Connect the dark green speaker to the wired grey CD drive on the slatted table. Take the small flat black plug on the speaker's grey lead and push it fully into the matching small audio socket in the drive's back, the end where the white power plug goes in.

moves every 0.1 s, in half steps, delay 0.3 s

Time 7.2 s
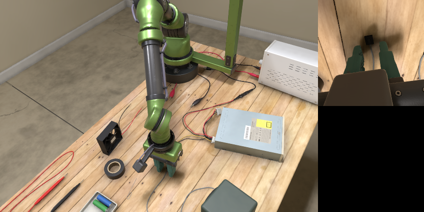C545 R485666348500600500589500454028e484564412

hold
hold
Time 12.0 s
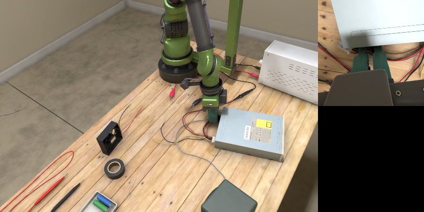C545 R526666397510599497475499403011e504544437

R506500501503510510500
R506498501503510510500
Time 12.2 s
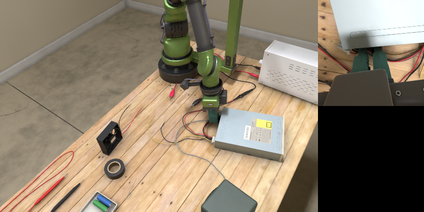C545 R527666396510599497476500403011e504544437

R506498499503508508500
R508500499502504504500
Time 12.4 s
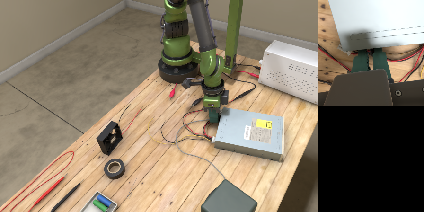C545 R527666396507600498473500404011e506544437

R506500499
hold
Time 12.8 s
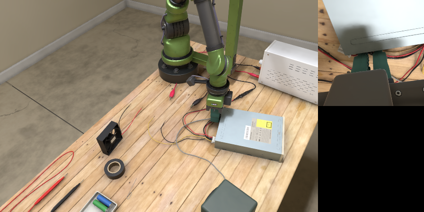C545 R528666396500600500468500405011e509544437

hold
hold
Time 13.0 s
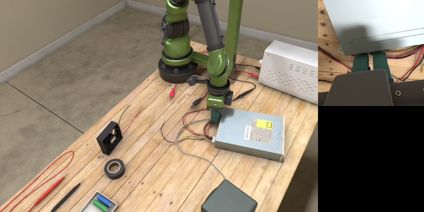C545 R528666397500600501468500405011e509544437

hold
R500500500500500500510
R500500500500500500508
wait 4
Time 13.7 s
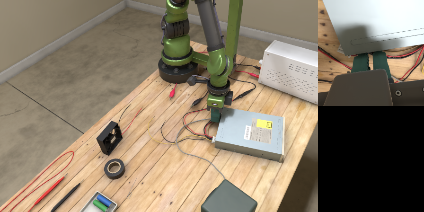C545 R528666397500600501468500405011e509544437

R500494500500502500500
R500478500498506498500
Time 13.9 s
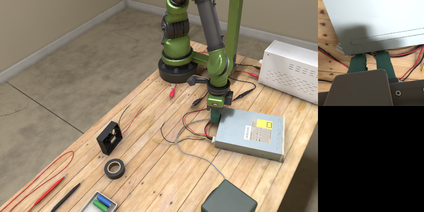C545 R528665396500600501468500405019e509544437

R500464500498516496507
R502456498499536492500
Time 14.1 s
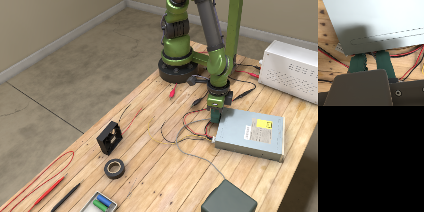C545 R528665397500600501468500405019e509544437

R504454496497556488526
R507466495500566484500
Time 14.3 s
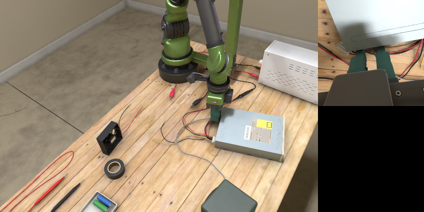C545 R528662397501600500464500407019e508543439

R511478493502570482534
R513488491504570482500
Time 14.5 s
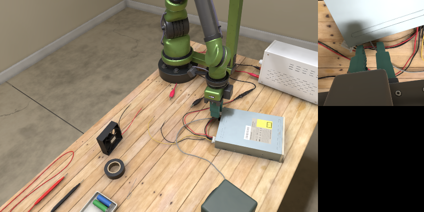C545 R528657396504600499449501414022e507541443

R513494489506570482523
R515498489508570481500
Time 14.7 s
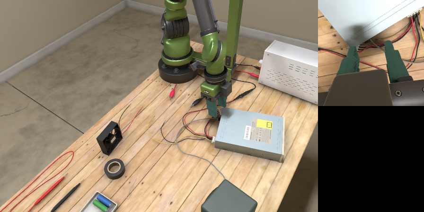C545 R529654396510599497428505430051e505540447

R517502488508568479511
R519508486510568479500
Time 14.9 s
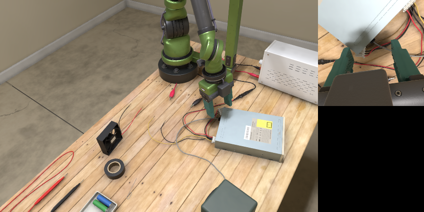C545 R531652394516599495413511452070e505539448

R520514484512564479500
R518520486512552481500
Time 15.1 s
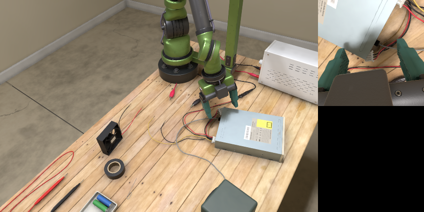C545 R532652393522597493405520478087e504539448

R515522487509538487500
R511522493505524492500
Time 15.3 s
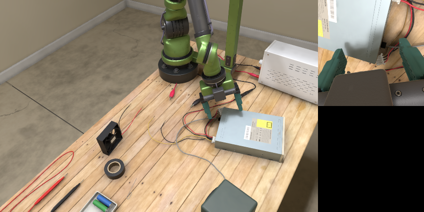C545 R535654391527596490404528504088e504540447

R504520496502512496500
hold
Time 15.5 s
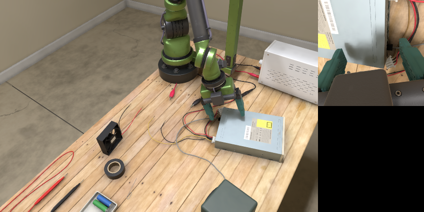C545 R536656390532594489409533523088e505541444

hold
hold
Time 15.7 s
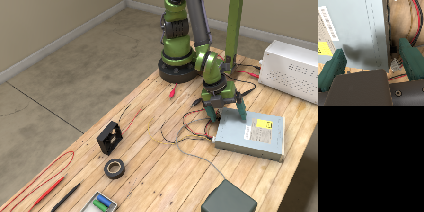C545 R537658389533594488411535530088e505542441

hold
R504508500
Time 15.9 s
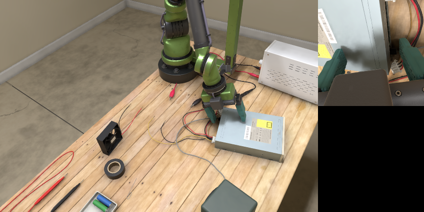C545 R537659389533594488412535531088e505542440

R506516499
R502516498
R502512500500500498496
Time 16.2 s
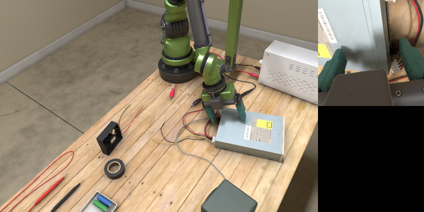C545 R537659389533594488412535531088e505542440

R502512500
R502514500500500500493
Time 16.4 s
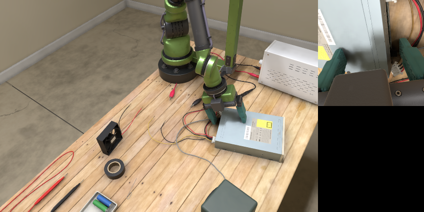C545 R538661389533594488412535531088e505543438

hold
R504512500500500500489
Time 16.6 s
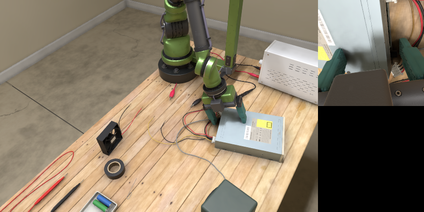C545 R538661389534593488412536531088e505543438

R506512501
R504512500500502500487
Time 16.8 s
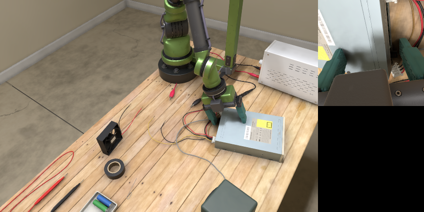C545 R538662389535593488412537531088e504544437

R500514504
R504514502500500502500
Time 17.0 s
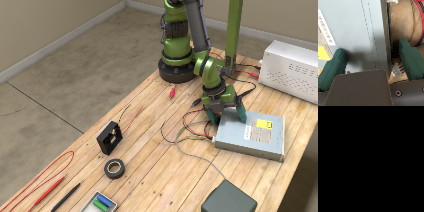C545 R539661389536593488412538530082e504544437

hold
R504514502502500502500
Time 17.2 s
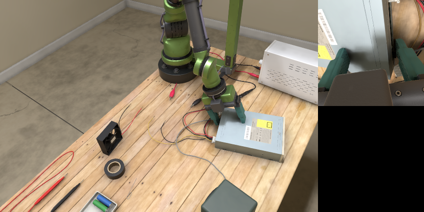C545 R539661389537592487413539531077e503544437

hold
hold
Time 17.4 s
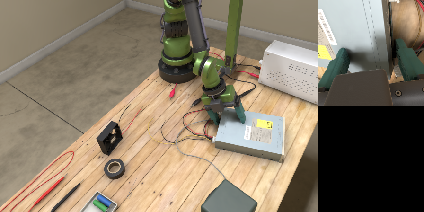C545 R539661389537592487413539530077e503544437

hold
R504514502502500502508
R502510500
R500508500
R496502500500500502512
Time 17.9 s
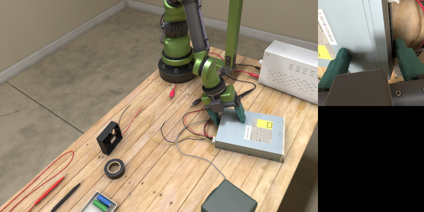C545 R539661389537592487413539531077e503544437

R492494501
R488482503
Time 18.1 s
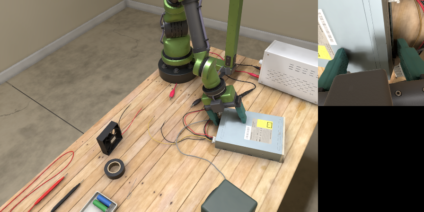C545 R539662389537592487413539530084e503544437

R487462505
R485444507
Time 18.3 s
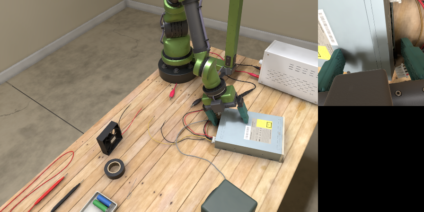C545 R539661388537592487413539530093e503544437

R481432508
R479430508
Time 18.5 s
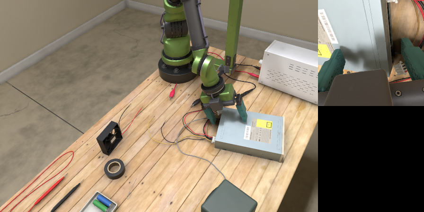C545 R537659389536592487413539531094e503543439

R481440506
R485456505
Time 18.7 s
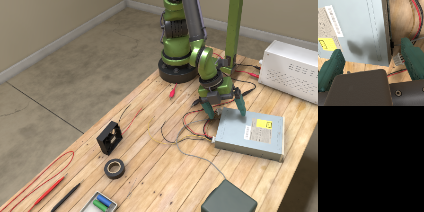C545 R536652390536592487413539530094e503540445

R492478501
R498494500
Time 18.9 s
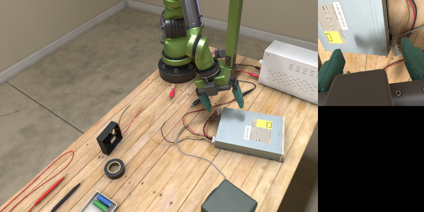C545 R533644391536592487413539530094e502538452

hold
hold
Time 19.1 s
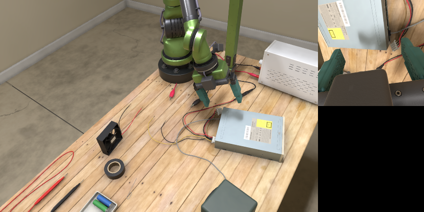C545 R532640391536592487413539531094e501537457

hold
hold
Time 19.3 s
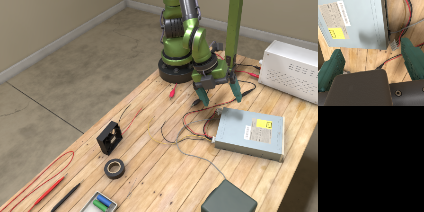C545 R532640391536592487413538531094e501537458

hold
hold
